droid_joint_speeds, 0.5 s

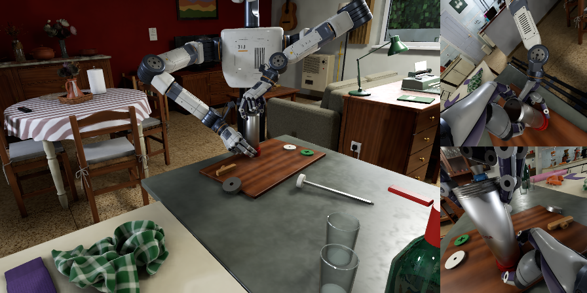R joints 82 37 -134 115 146 31 -5, 429 -7 35, -13 73 -67, 99 17 0, 57, tips 15 11 124, 24 83 125, 7 83 126, -10 43 56, -22 41 51. L joints 116 28 -126 123 72 -27 40, 427 -1 184, 1 1 -100, -42 91 1, 46, tips 15 -16 124, 24 -77 125, 6 -77 125, -10 -42 56, -22 -41 51. Torso joints 717. Base. Camera 1582 -23 519, -92 -9 -37, -8 100 -4

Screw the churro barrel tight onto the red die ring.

[0.00, 0.00, 0.00, 0.00, 0.00, 0.00, 0.00, 0.56, 0.000, 0.000, 0.000, 0.000, 0.000, 0.000, 0.000, 0.000, 0.000, 0.000, 0.000, 0.000, 0.000, 0.000, 0.000, -0.54, 0.17, 0.60, -0.36, 1.23, -0.53, -2.21, 0.68, 0.000, 0.000, 0.000, 0.000, 0.000, 0.000, 0.000, 0.000, 0.000, 0.000, 0.000, 0.000, 0.000, 0.000, 0.000, -0.001, 0.000, 0.000, 0.000]
